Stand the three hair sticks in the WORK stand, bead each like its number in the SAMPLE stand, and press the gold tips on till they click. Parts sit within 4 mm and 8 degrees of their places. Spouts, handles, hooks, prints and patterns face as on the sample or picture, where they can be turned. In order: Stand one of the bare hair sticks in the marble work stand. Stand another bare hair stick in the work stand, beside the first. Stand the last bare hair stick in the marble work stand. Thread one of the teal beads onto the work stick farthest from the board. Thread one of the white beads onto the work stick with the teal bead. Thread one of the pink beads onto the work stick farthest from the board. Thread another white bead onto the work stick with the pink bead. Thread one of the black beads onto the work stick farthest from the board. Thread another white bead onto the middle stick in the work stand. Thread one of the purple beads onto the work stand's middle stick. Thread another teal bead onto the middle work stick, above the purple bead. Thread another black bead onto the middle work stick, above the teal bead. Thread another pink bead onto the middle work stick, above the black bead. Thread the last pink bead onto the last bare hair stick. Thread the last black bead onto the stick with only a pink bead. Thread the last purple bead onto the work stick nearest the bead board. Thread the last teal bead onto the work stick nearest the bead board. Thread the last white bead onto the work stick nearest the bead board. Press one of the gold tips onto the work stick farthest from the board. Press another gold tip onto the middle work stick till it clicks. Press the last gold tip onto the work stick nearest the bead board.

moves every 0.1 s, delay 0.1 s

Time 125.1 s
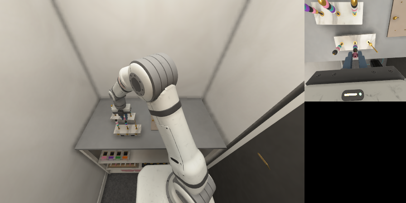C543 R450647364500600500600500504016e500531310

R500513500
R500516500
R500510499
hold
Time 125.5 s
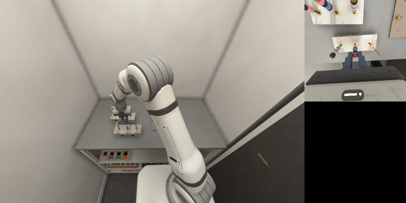C543 R450652364500600500600500504016e498533312

R500500500
hold
hold
hold
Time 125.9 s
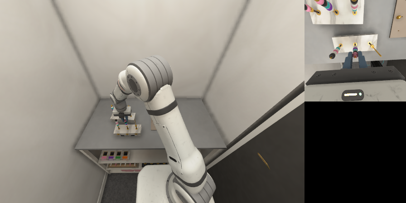C543 R450653364500600500600500504016e498533313

hold
hold
R500500500500500500509
hold
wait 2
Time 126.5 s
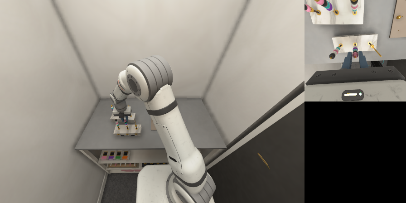C543 R450653364500600500600500504025e498533313

hold
hold
R500493500
R501483500
R506476504
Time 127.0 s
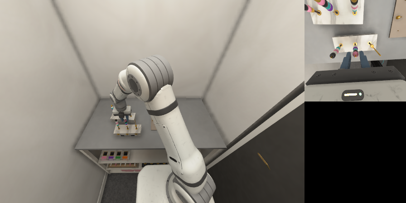C543 R450649364500600500600500504025e499532311

R516477511
R526484519
R536493526
R541501530
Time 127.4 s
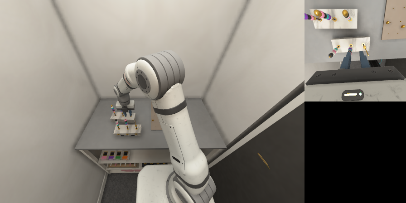C543 R460642372500600500600500504025e506529312

R542507531
R541513530
R540518529
R539520528
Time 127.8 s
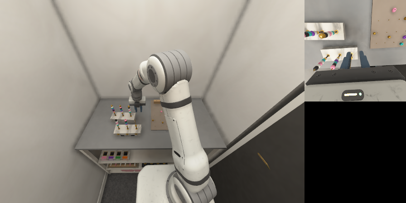C543 R478648385500600500600500504025e511532320

R538522528
R538523528
R538523527
R538522528
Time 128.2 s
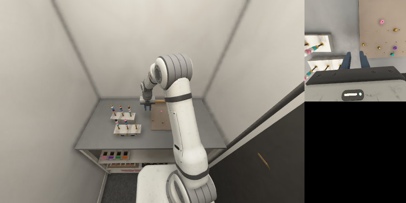C543 R494657397500600500600500504025e517538330

R538522527
R538523528
R538523528
R536523526
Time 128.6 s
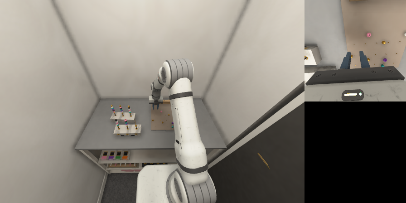C543 R510667409500600500600500504025e523546341

R532523522
R523522516
R513520510
R506515504
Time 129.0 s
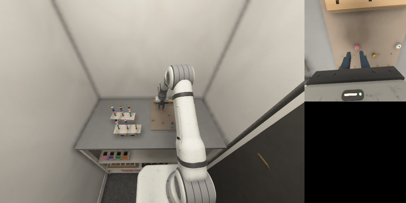C543 R520676416500600500600500504025e528554349

R502507501
hold
hold
hold
hold
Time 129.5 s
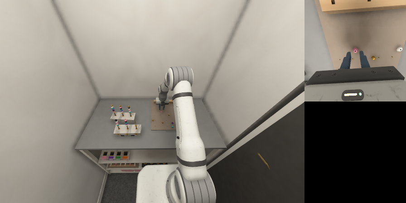C543 R520678417500600500600500504025e528555350

R500507499
R500515499
R500519500
R500517500
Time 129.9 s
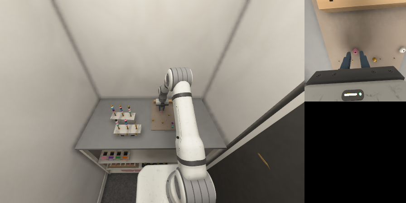C543 R520683416500600500600500504025e528558352

R500513499
R500509499
R500505500
hold
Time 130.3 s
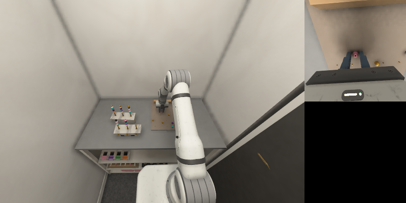C543 R520688416500600500600500504025e528561354

hold
R500499500500500500490
hold
hold
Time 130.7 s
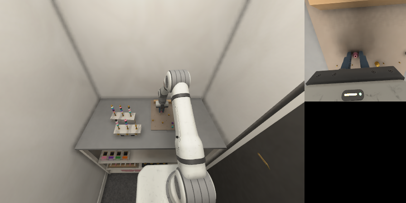C543 R520688417500600500600500504017e528561354

hold
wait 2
R500489499
R500477499
R496470496
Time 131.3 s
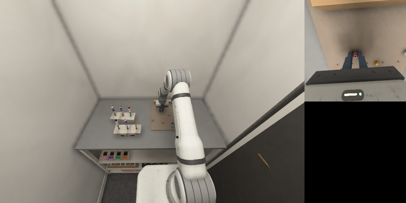C543 R520683416500600500600500504017e528558352

R491470491
R482471482
R473472474
R468473469
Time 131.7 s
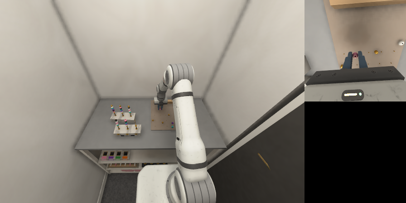C543 R513671409500600500600500504017e525548343

R467474468
R468474468
R468474468
R467474469
